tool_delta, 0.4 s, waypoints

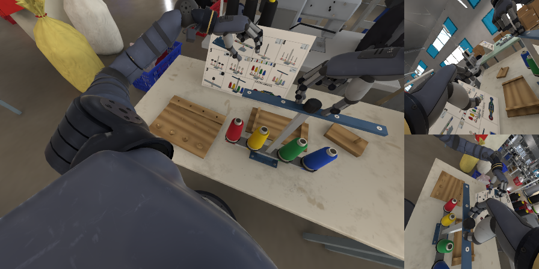R 256 251 226, 0 100 1, -70 -1 72, 43, tips 15 18 125, 24 75 126, 7 76 125, -10 40 64, -22 39 59. L 151 281 477, 60 79 -8, -78 61 13, 44, tips 15 -17 125, 24 -77 125, 6 -76 125, -10 -40 66, -22 -39 60. Base. Head 44 60. Camera 559, 0 87 50, 100 0 0

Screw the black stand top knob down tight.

R501501500500499411500t500499500i500500500m500500500r500500502l501500499 L500500500500500500501t500500500i500500500r500500500l500500500 B500500500 E499500
